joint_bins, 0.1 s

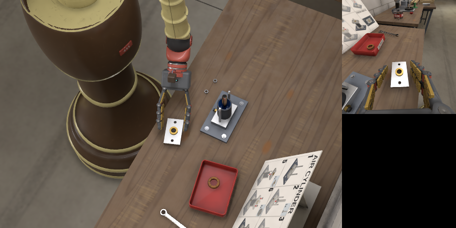R joints -15 20 75 83 -107 52 -2, 496 -94 56, 43 -67 -60, -84 -54 -1, 70. Torso joints 409. Camera 1104 -602 1767, -34 28 -90, 75 66 -8

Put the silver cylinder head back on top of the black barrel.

128 132 129 124 127 128 129 135 128
